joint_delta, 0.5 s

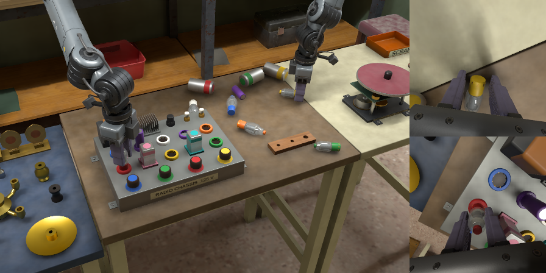R joints -21 14 -4 94 -34 -69 -4, 270 -268 99, 0 -1 -100, -71 71 -1, 27. L joints 15 56 -98 84 -9 -27 -27, 112 374 18, 0 0 -100, 82 -58 0, 40. Torso joints 726. Base. Camera 1131 -442 880, -70 32 -64, 41 91 2

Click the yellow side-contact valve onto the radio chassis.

R499493511502487498498473 L502508501516497492501460 B500500500
